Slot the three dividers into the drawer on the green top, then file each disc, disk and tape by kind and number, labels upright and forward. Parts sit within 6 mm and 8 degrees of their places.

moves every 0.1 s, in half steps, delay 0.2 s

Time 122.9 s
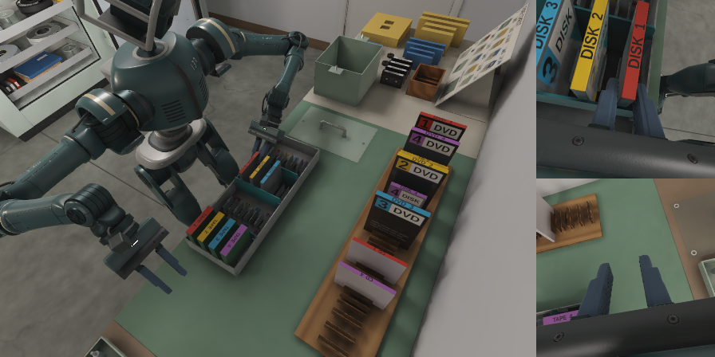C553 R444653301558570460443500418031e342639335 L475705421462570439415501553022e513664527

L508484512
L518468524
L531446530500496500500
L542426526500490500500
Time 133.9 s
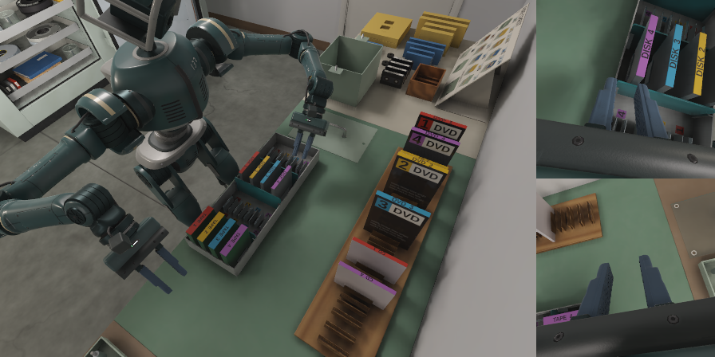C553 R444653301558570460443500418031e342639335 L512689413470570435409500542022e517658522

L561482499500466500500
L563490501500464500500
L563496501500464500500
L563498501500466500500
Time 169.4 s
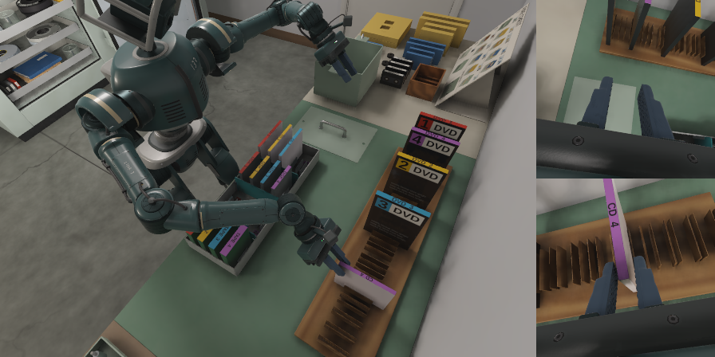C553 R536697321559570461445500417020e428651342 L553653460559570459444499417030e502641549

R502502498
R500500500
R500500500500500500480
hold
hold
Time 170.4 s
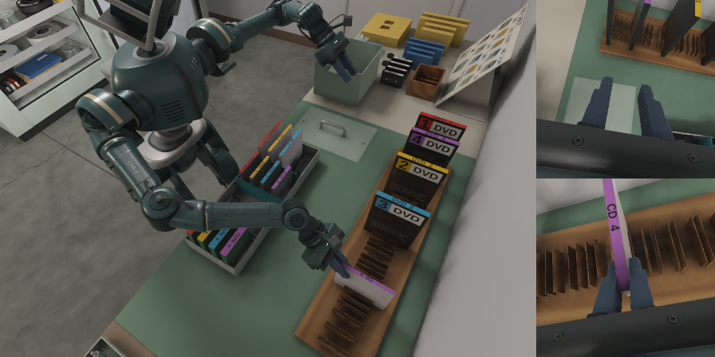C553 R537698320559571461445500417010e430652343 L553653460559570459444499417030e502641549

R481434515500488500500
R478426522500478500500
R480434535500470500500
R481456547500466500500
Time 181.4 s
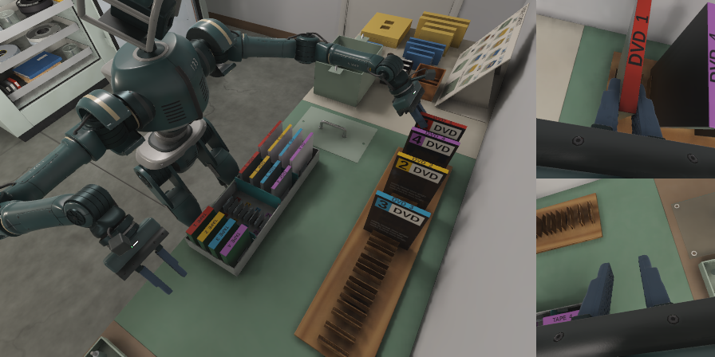C553 R445653300559570460443500418030e343640334 L612683435559570461445499416014e522653503

L452422532
L439422544
L430432549
L428438550
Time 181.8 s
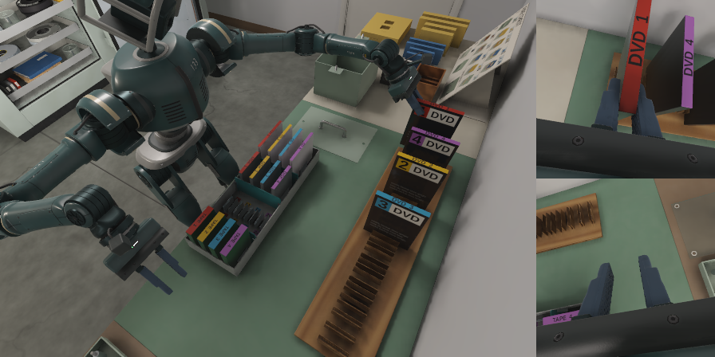C553 R445653300559570460443500418030e343640334 L606669439560570461445500416014e521649512

L425436548e475476571
L416442536500506502500e475476563
L407452518502514502500
L400468492502522500500
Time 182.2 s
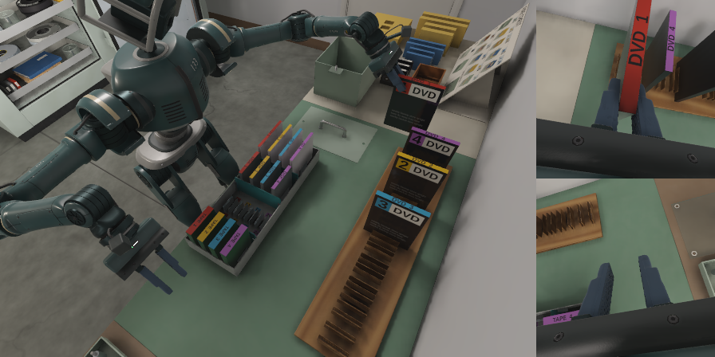C553 R445653300559570460443500418030e343639334 L590655450560570460445500416014e516644528

L396484469502530500500
L397496453502536502500
L396500447504538503500
L396502447504538501500
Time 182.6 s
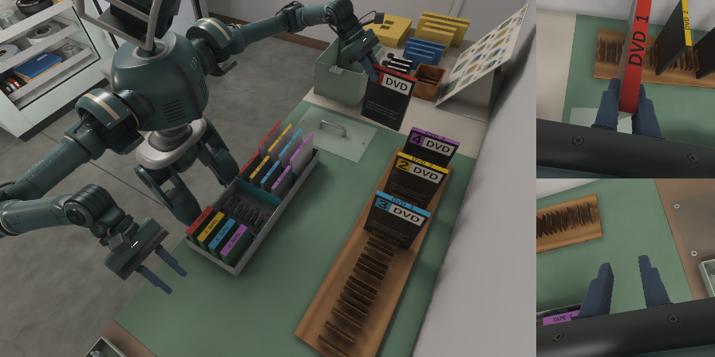C553 R445653300559570460443500418030e342639334 L568647449553570453433501426014e512642536

L396500447502538500500
L396500447502538502500
L396502447502538502500e514494476
L395500449502538500500
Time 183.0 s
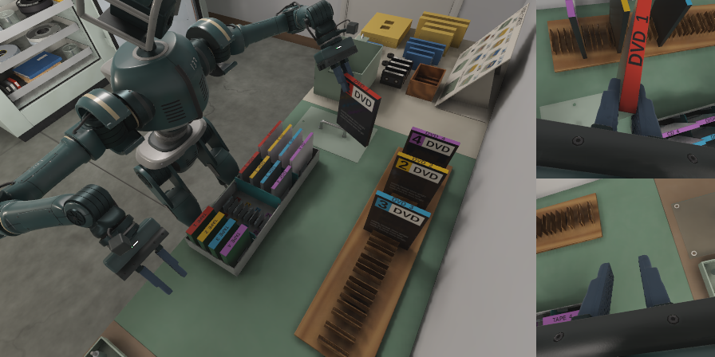C553 R445653300559570460443500418030e342639334 L546647437538572442415502447014e513642534

L395500449502538500500
L395500451502538500500
L397500451502538500500
L397500451502538500500
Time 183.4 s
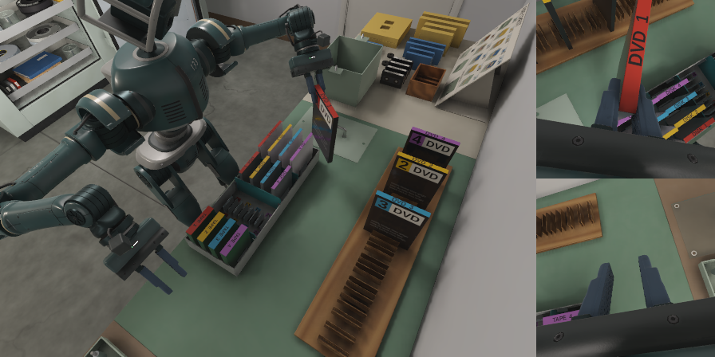C553 R445653300559570460443500418030e343639334 L523647425519573435403502474014e517641527

L397500453502538502500
L397500453502536502500
L397500453502536500500
L397500453502538500500
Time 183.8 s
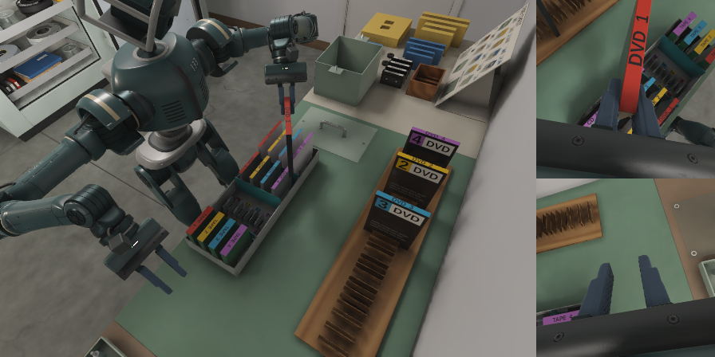C553 R445653300559570460443500418030e343639334 L500647413499575433400502503014e521641513

L397500453502538502500
L398502456502536502500e493488411
L400508458502534500500
L415530465500530500500
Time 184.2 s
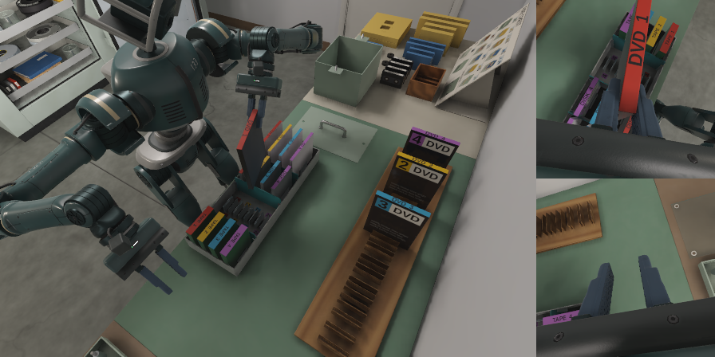C553 R445653300559570460443500418030e343639334 L477648402480576438405501531014e523640493

L438554473500524500500
L466554484500512502500
L487542496500504502500
L498522502
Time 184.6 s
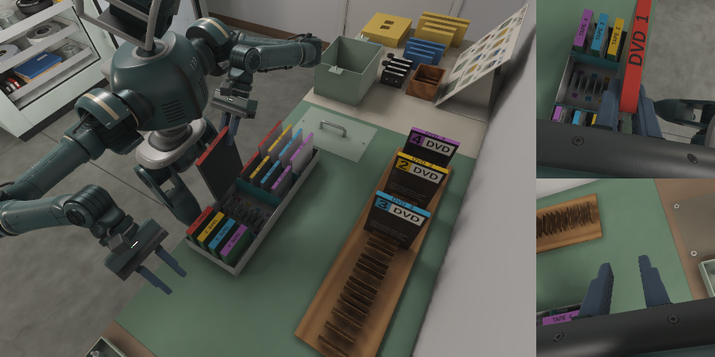C553 R444653300559570460443500418030e342639334 L459654394467577445415500552014e520642477

hold
hold
hold
L500510500
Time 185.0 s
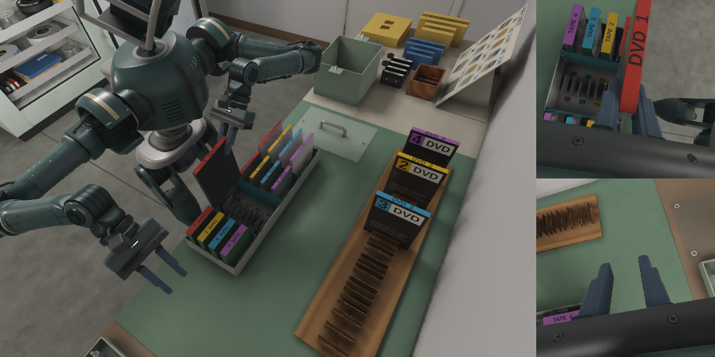C553 R445653300559570460443500418030e342639334 L457660393465576445416500554014e520645477

L500518500
L500520500
L500516500
L498512498
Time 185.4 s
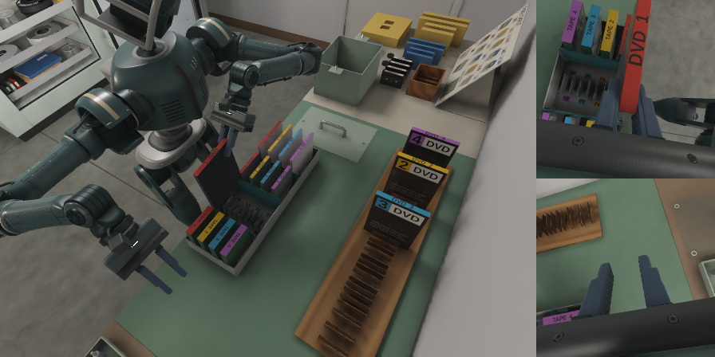C553 R445653300559570460443500418030e342639334 L457663393465576445415500553014e520646477

L498510498
L502514502496500501500
L506520509491500505500
L509540516490500508500
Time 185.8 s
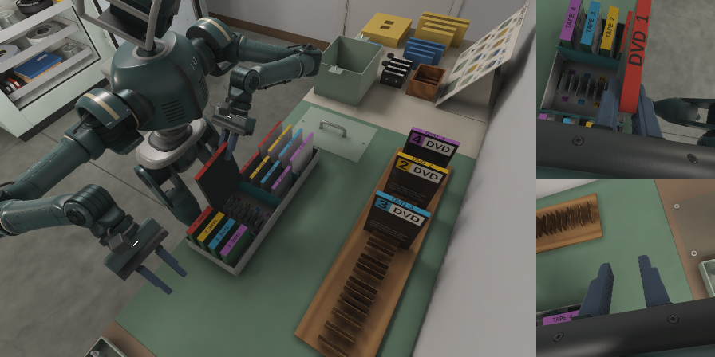C553 R445653300559570460443500418030e342639334 L457665393465576445415500553014e520648478

L509558516490500508500
L506554509493500505500
L501540504
L500534500
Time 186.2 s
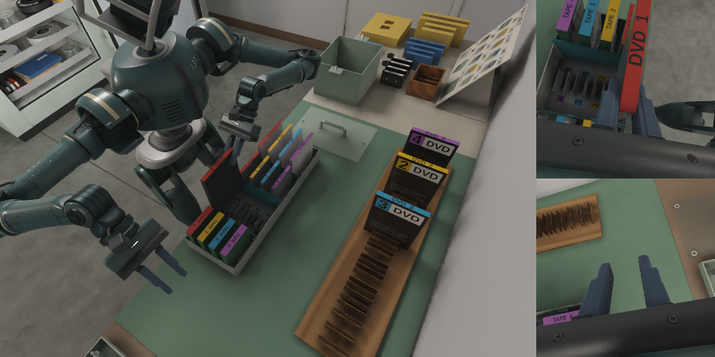C553 R445653300559570460443500418030e342639334 L459675396462570440415500553014e520657487

L500534500
L500524500
L500514500
hold
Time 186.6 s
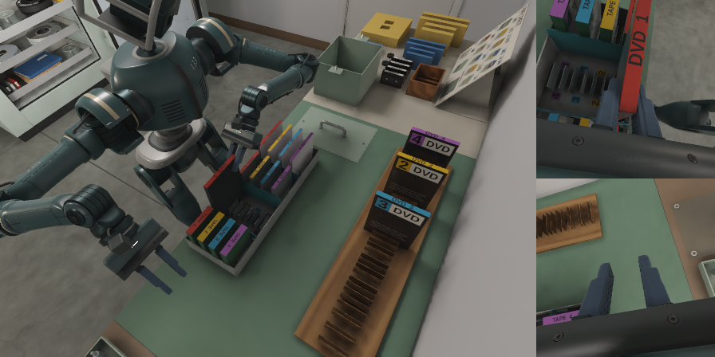C553 R445653300559570460443500418030e342639334 L459683396462570440415500553014e519663490

hold
L500502500500500500510
hold
hold
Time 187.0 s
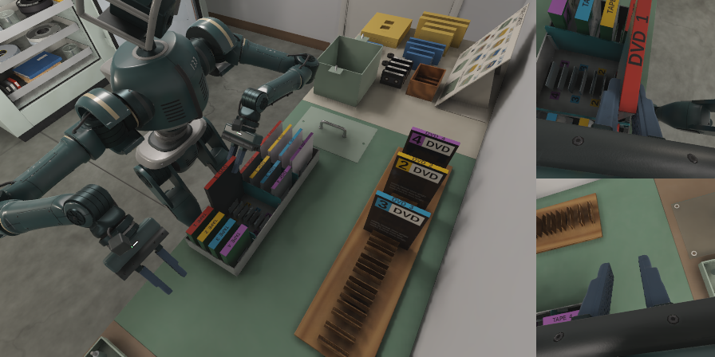C553 R445653300559570460443500418030e342639334 L459684396462570439415500553014e519664490

hold
L502498502
L510484514
L518468524
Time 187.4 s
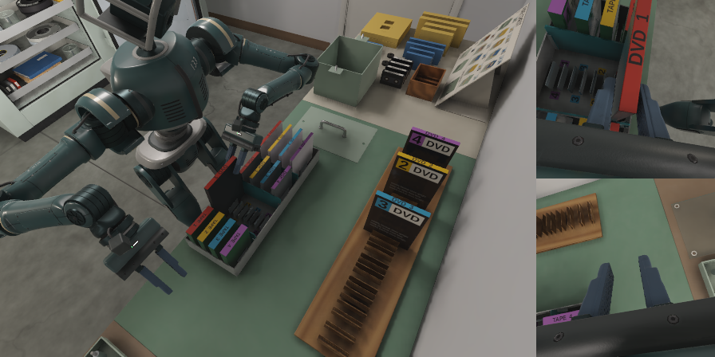C553 R445653300559570460443500418030e342639334 L459684396462570440415500553024e519664490

L531446532500496500500
L545428532500492500500
L560422519500484500500
L569424500500474500500
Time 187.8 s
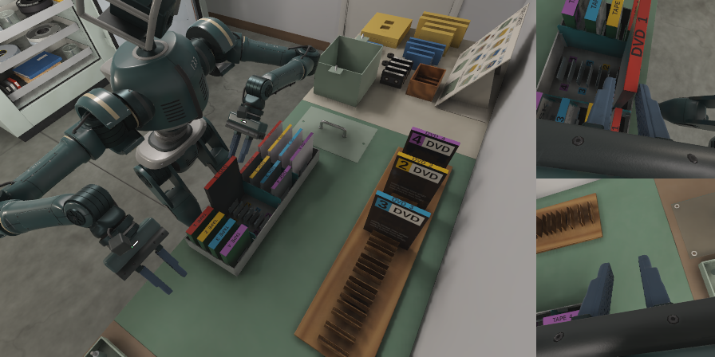C553 R445653300559570460443500418030e342639334 L464675402463570439414500551024e520660496

L579434492500468500500
L585450493500466500500
L589466493500464500500e502470525
L590480494500464500500
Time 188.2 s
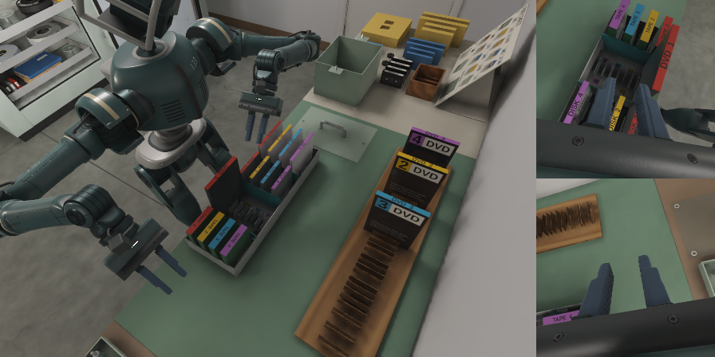C553 R445653300559570460443500418030e342639334 L480660403476570432406500533024e522650502

L589492491500464500500
L589500493500464500500
L588508495500464500500
L590516496500464498500
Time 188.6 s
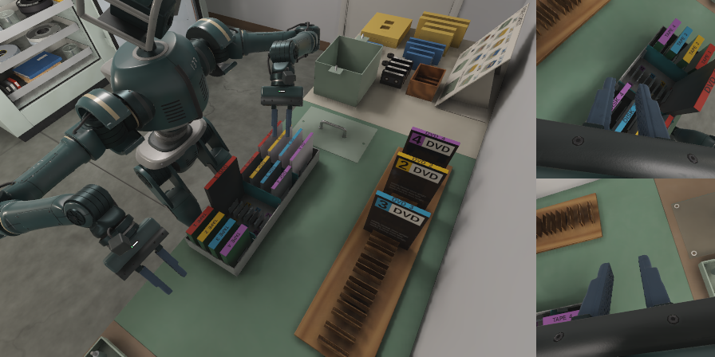C553 R445653300559570460443500418030e342639334 L500656402495570429400499506024e522646507

L590518496500464498500
L588516495500464500500
L588516495500464500500
L588518497500464500500
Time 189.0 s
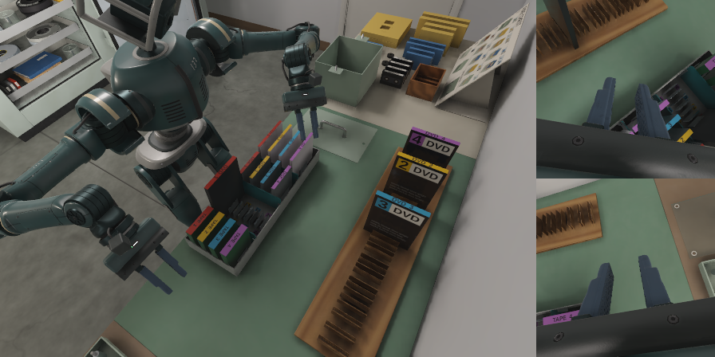C553 R445653300559570460443500418030e342639334 L520659401515570430402499479024e522647509

L588518497500464500500
L588516497500464498500
L587516499500464498500
L587516499500464500500
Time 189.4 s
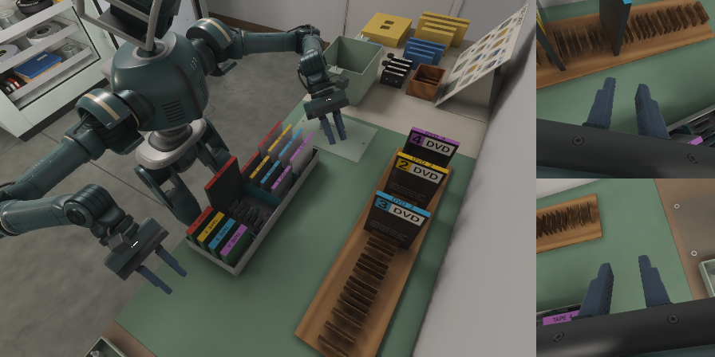C553 R445653300559570460443500418030e342639334 L540663401533570437412499453024e522648507

L586516499500464500500e502494476
L586516499498464498500e502496468
L582514498498466498500e500502464
L573512501500470500500e500500465
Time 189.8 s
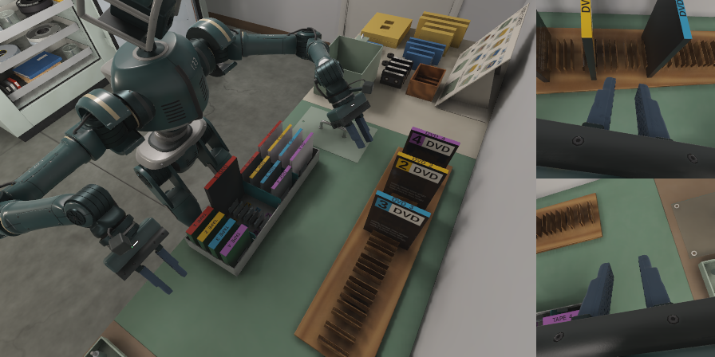C553 R445653300559570460443500418030e342639334 L559666401549570448428499431024e522648502

L555510502500476500500e499500471
L535506500500484498500e500498480
L516502499500492498500
hold
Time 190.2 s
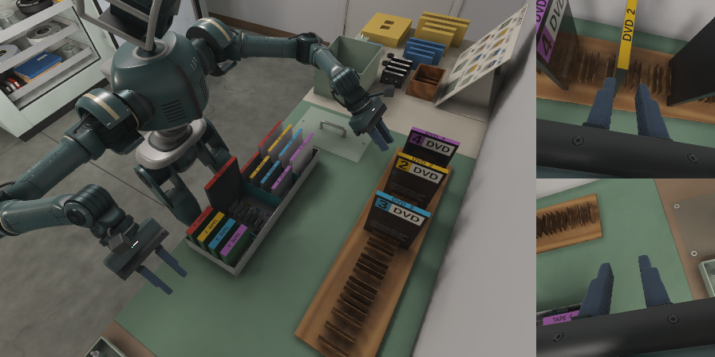C553 R445653300559570460443500418030e342639334 L573669402558570459444499417024e522648494

hold
hold
L509512494
L521526485
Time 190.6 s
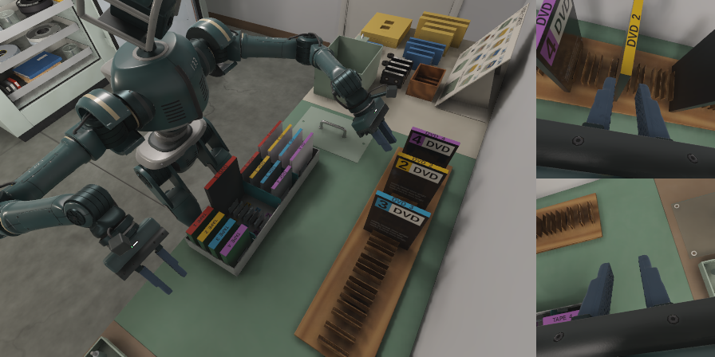C553 R445653300559570460443500418030e342639334 L575669401560570461446499416024e522647493

R500500500 L527534483
L528536481
L528534481
L526532480
